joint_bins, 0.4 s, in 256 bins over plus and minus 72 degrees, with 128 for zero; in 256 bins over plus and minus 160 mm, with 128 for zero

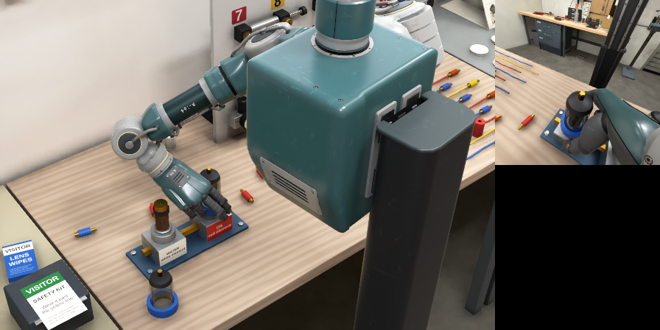R joints 61 11 -101 64 -89 104 67, 406 -72 79, 0 -46 -89, -100 -1 1, 71, tips 15 4 125, 24 89 126, 6 90 126, -10 40 65, -22 39 59. Torso joints 858. Base. Camera -480 708 1136, 55 -55 -63, -71 -71 1

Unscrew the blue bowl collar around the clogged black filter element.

119 148 151 126 151 105 175 190 128 128 128 128 128 128 128 128 128 128 129 128 128 128 128 128 128 128 128
